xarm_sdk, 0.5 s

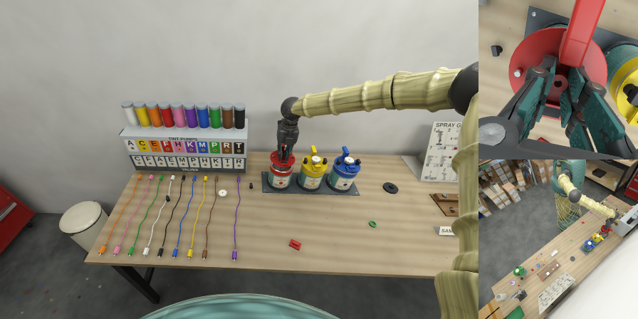R 831 -203 190, 0 1 -100, -6 -100 0, 17. Base. Camera 133 -1 817, 73 0 -68, -1 -100 0
arm.set_servo_cartesian([831.1, -202.9, 189.9, -179.7, 0.3, -3.5])
arm.set_gripper_position(130)
base.move(0.0, 0.0, 0.0)

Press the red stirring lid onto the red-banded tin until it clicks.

arm.set_servo_cartesian([831.2, -203.0, 176.6, -179.7, 0.2, -3.5])
arm.set_gripper_position(0)
